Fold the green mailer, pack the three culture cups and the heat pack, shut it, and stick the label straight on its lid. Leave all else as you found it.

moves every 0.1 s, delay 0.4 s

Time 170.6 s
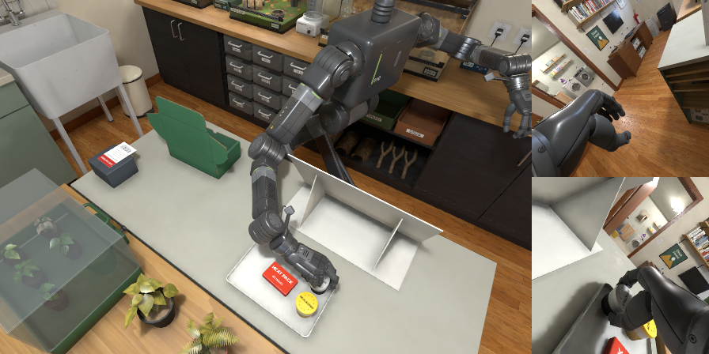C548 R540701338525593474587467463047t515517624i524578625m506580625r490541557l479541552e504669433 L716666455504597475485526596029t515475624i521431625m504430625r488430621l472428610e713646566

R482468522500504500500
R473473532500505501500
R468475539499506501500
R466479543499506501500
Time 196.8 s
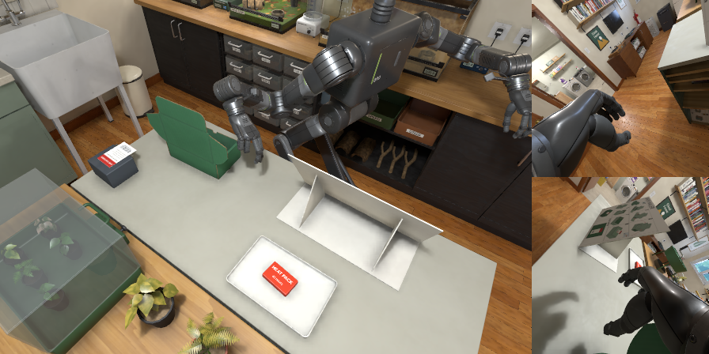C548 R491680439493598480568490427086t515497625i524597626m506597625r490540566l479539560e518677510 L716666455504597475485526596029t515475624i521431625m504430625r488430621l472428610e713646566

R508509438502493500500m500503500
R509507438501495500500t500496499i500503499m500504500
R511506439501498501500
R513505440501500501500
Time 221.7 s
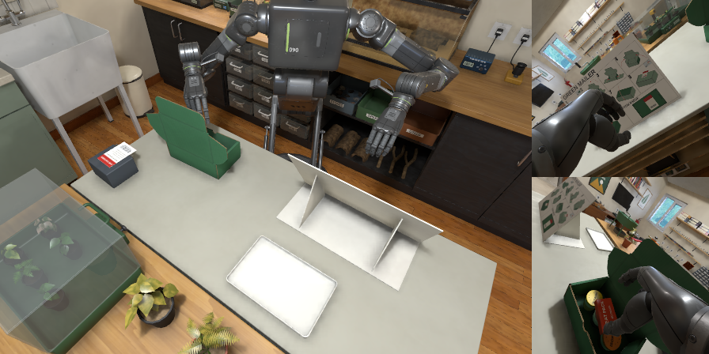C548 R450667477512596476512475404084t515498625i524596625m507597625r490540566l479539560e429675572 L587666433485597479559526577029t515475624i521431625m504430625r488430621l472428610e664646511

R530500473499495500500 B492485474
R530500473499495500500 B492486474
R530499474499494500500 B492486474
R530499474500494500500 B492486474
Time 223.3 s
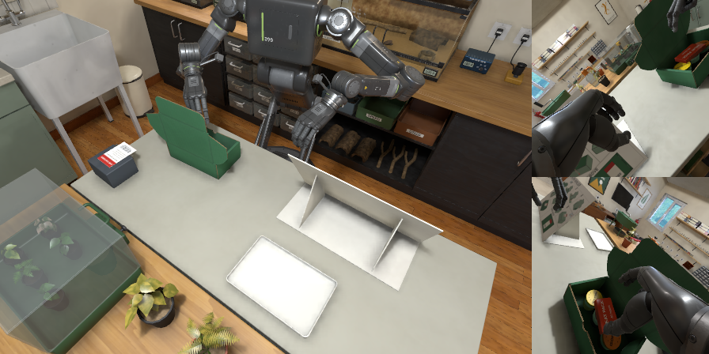C548 R449668477512596476512475404084t515498625i524596625m507597625r490540566l479539560e420676570 L532666443480597484578526557029t515475624i521431625m504430625r488430621l472428610e629646497

R518499484499497500500 B495491484
R516500485499497500500 B496492485
R514498487499497500500 B496493487
R514499488500497500500 B497493488
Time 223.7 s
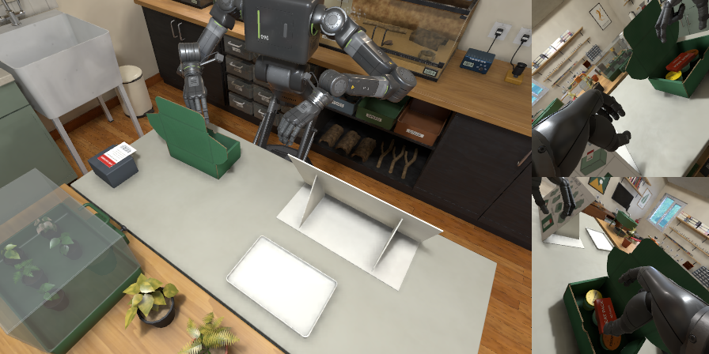C548 R449668477512596476513475404084t515498625i524596625m507597625r490540566l479539560e420675570 L520666447479597486581526552029t515475624i521431625m504430625r488430621l472428610e619646495

R512499490500498500500 B497494489
R510499492 B498495491
R508499493500499500500 B498496493
R507499495500499499500 B498497494
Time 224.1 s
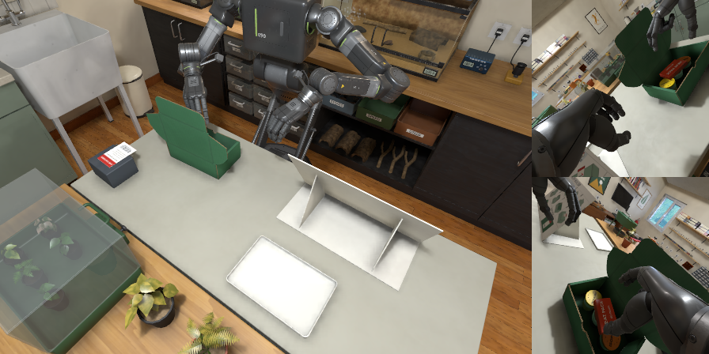C548 R449668477512596476513474404084t515498625i524596625m507597625r490540566l479539560e421674571 L514666450478597487583526549029t515475624i521431625m504430625r488430621l472428610e615646494

R504499497 B498498495
R503499499499499500500
R501499499 B500499499
R500499500
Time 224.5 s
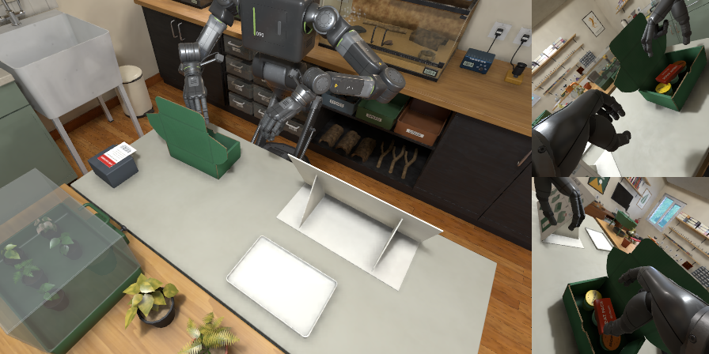C548 R449668477512596476512475404084t515498625i524596625m507597625r490540566l479539560e421673572 L508666452478597487585526547029t515475624i521431625m504430625r488430621l472428610e611646494

hold
hold
hold
hold
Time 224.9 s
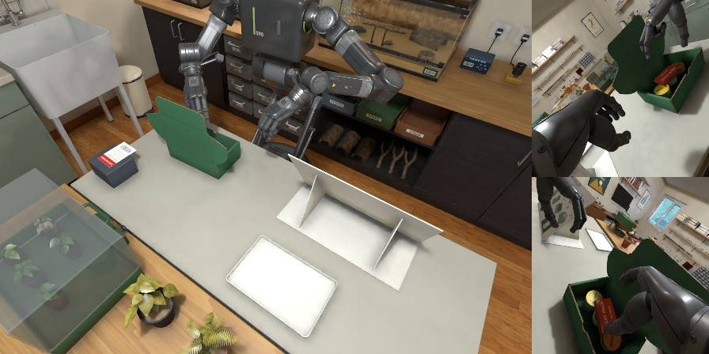C548 R449668477512596476512474404084t515498625i524596625m507597625r490540566l479539560e422673572 L507666453478597487585526546029t515475624i521431625m504430625r488430621l472428610e610646493

R500504501e498503500 L500503501e500505500
R499512501e496511500 L499512501e499514500
R499522501e494519500 L499522501e499523499
R499527501e494524500 L499527501e500526499
R499528501e494525500 L500527501e501526499
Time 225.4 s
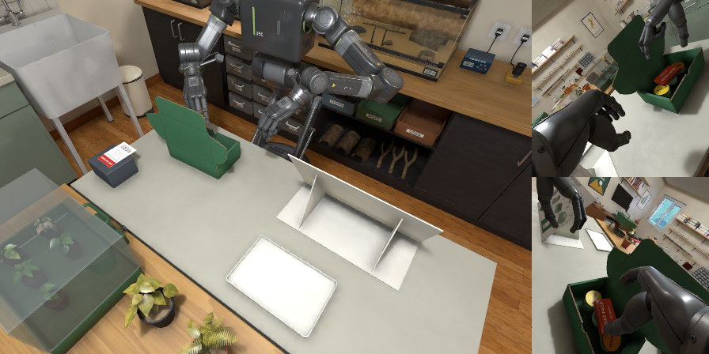C548 R449668477512596475512474404084t515498625i524596625m507597625r490540566l479539560e421674572 L507667452478597487585526546029t515475624i521431625m504430625r488430621l472428610e610646493

R500523501e494524498 L500523501500500500500e501524498
R500516501e493521494 L500516502e500522496
R500506502e493512494 Le500514496
hold
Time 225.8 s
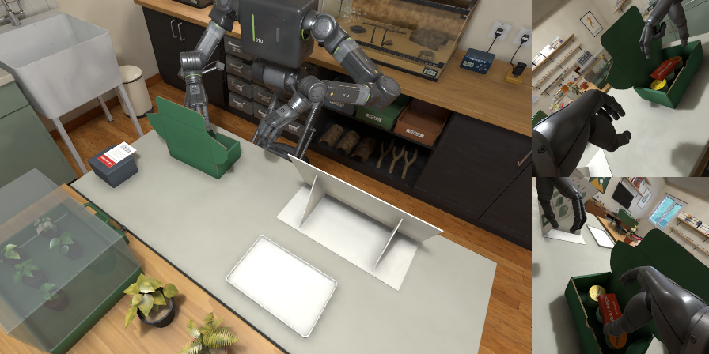C548 R449678477512596476512474404084t515498625i524596625m507597625r490540566l479539560e419682573 L507677452478597488585525546029t515475624i521431625m504430625r488430621l472428610e610656493

L500496501
hold
R500500501
hold
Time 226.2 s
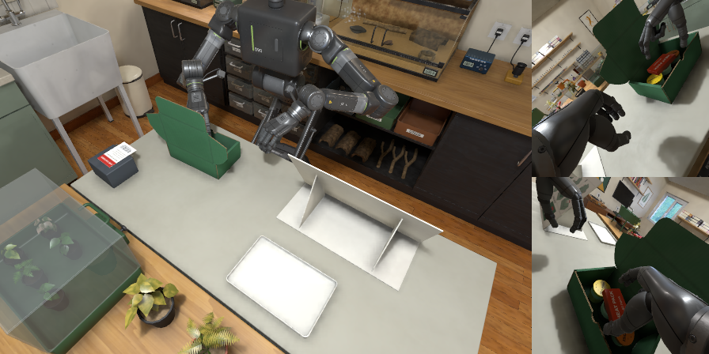C548 R449682477512596475512474404084t515498625i524596625m507597625r490540566l479539560e417688571 L507681452478597488585526546029t515475624i521431625m504430625r488430621l472428610e610662492

R496498502499497500500m500499500 L494491503
R487494505497492500500t500505500i500498500m500497500l500500499 L485473508
R478492508496488500500t500501500i500499500m500498500l499500500 L475456512500500501500
R473491510495486500500t500504500i500496500m500495500l499500500 L469448512501499502500
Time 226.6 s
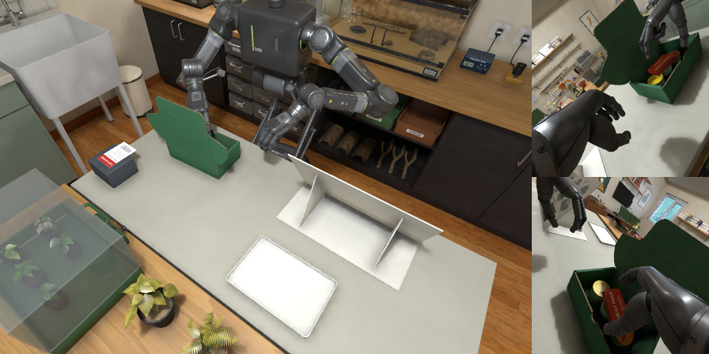C548 R449682477512596475512474404084t515498625i524596625m507597625r490540566l479539560e417688571 L507681453478597488585525546029t515475624i521431625m504430625r488430621l472428610e610661492

R473493510495485500500i500498500m500497500l500501500 L466449509502499502500
R474495510495484500500t499500500i500499500m500498500l501500500 L465451506503499502500
R475496510496484500500t500503500i500495500m500495500 L465454504504499503500
R475497511496484500500 L465458503505498504500
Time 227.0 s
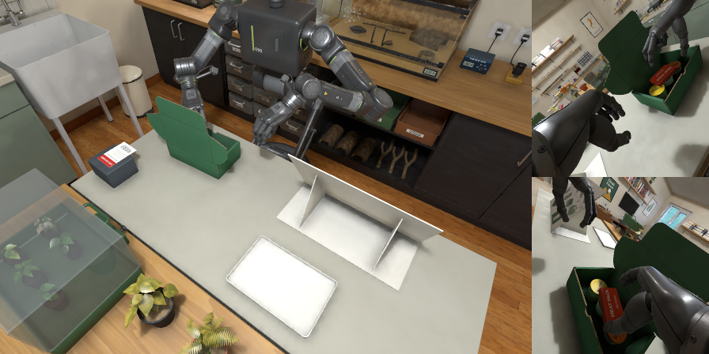C548 R443680479515595473525470408079t515500625i524594625m506594625r490540566l478539560e411685576 L499668456477597488584526547029t515475624i521431625m504430625r488430621l472428610e600662485

R476498511496484500500t500508500m500495500 L464463501506498505500
R477501511496484500500t500503500i500495500m500495500 L463466499506497505500
R478504511497484500500t500503500i500495500m500495500 L462471494508495505500
R478509511498484500500t500503500i500495500m500495500 L460474488512490506500
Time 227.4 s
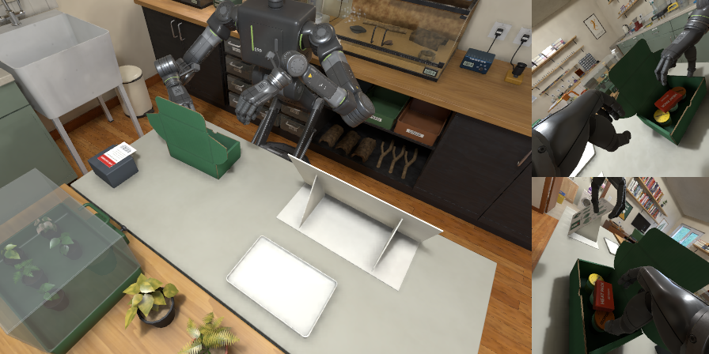C548 R433678482521593471544465417070t515503625i523589625m506589625r490540566l479539560e406682581 L485650457473596493583527550029t515475624i521431625m504430625r488430621l472428610e580658475

R479512510498485500500i500495500m500495500 L459478481517486507500
R481515509498486500500t500503500i500496500 L458482477520482508500
R483516509498487500500t500503500i500495500m500496500 L461485475521481508500
R485518509498487500500t500503500 L465489476520481508500
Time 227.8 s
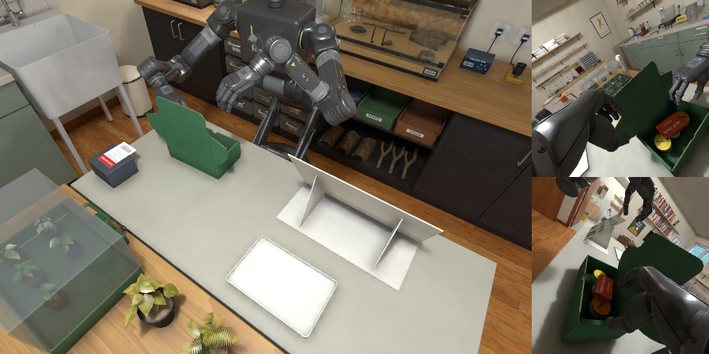C548 R424680487527592473560461430060t515508625i523584625m506583625r490540566l479539560e403680582 L470638455467594502577526558029t515475624i521431625m504430625r488430621l472428610e562653470

R488515507499490500500t500504500 L473492480516485506500
R494509504499494500500t500504500 L486496489509491504500
Rt500501500i500499500
Rt500505500i500497500m500497500l500500499
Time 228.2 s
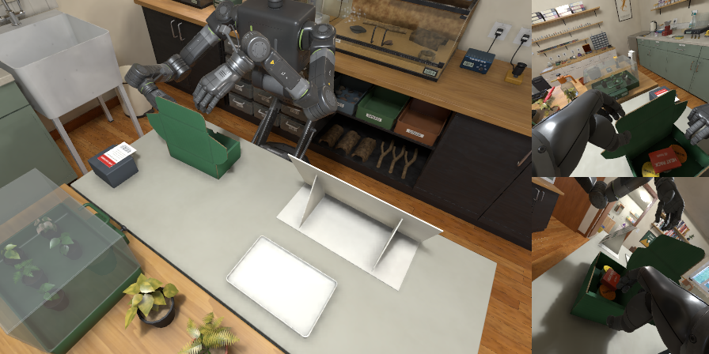C548 R417687490532591475572459444051t515512625i523578625m506578625r490540566l479539560e403679582 L454632447456588519558512580029t515475624i521431625m504430625r488430621l472428610e546647470

Rt500501500i500499500m500499500l500501500
Rt500501500i500501500l500500501
Rm500501500l500500501
Rm500501500
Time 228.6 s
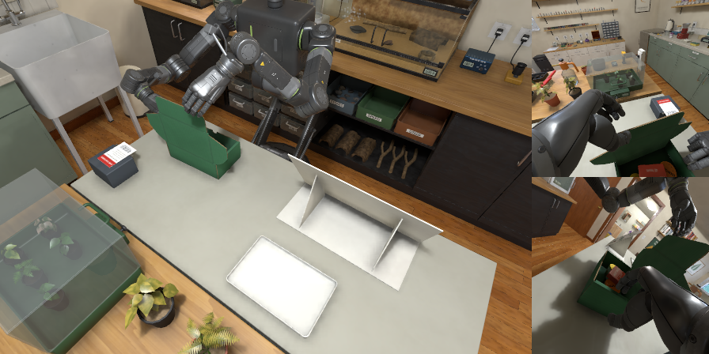C548 R416689491534591476575459448047t515515625i523577625m506577625r490540566l479539559e403679581 L450631444452585522551507585029t515475624i521431625m504430625r488430621l472428610e542646471

R502499501
L501499501
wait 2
R500501501 L497509504499500501500t500499500r500502500l500502500
R500504501 L494519507498500501500t500494499i500503500m500502500r500504500l500504500
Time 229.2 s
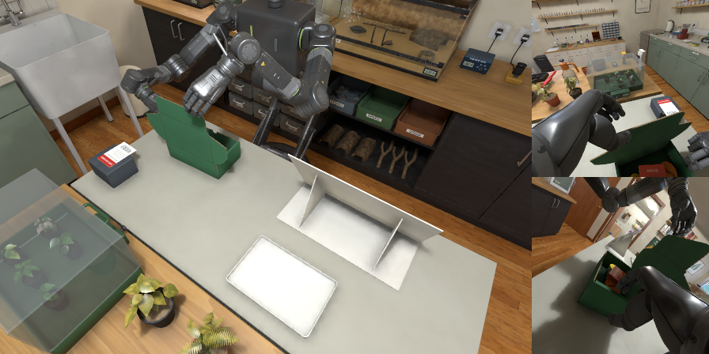C548 R416689491534591476575459448046t515516625i523577625m506577625r490540566l479539560e403679581 L450631444451585522551508585029t515475624i521431625m504430625r488430621l472428610e542646471

R501507501 L492525509498500501500t500497500i500504500m500504500
R501507500 L493521507498500501500t500496500i500502500m500502500r500504500l500504500
R501505501 L495516506498500501500t500501501i500502500m500502500r500502500
R501504501 L496513505t500497500i500504500m500505500r500504500l500504500
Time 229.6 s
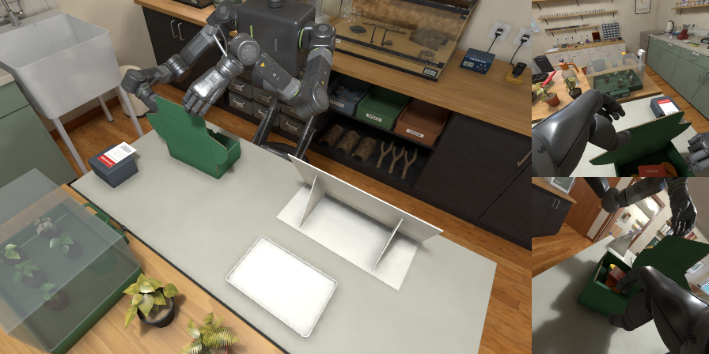C548 R416690491534591476575459448046t515516625i523577625m506577625r490540566l479539560e403679581 L449635445451585521551509585028t515474624i521432625m504431625r488432621l472430610e542649471

R501504501 L498508504t500497500
R501504500501500501500m500499501 L498506502t500498500i500501500m500501500r500504500l500504500
Lt500492498i500503499m500501499r500504500l500504500
Rm500498501 Lt500497500i500505500m500505500r500504500l500506500
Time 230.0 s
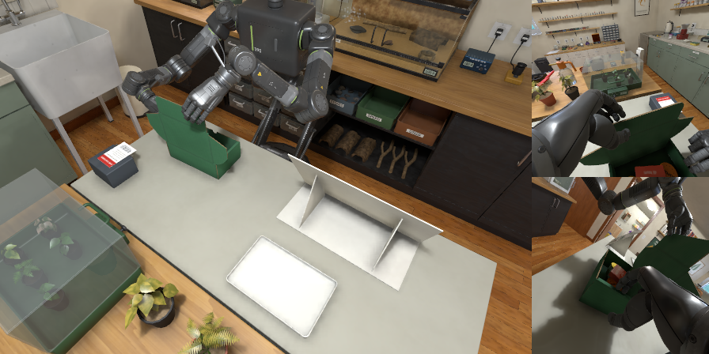C548 R416692491534591476575458448047t515516625i523578625m506578625r490540566l479539560e403680582 L446642447450585519551512585021t515471624i521435625m504435625r488436621l472434610e543655472

Lt500497500i500504500m500505500r500505500l500506500
Rm500497501 Lt500499501i500503500m500504500r500505500l500506500
Lt500497500i500505500m500505500r500505500l500505500
Lt500496500r500505500
